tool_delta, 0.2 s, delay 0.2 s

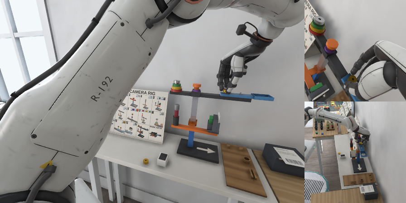R 327 126 579, -4 100 1, -14 -1 99, 19, tips 31 46 177, 28 92 178, 1 80 177, -14 59 88, -31 57 79. Camera 481, 0 31 95, 100 -1 0

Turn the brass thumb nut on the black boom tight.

R500500500500500500497t481504500i514486500m515511500r500500500l501500500
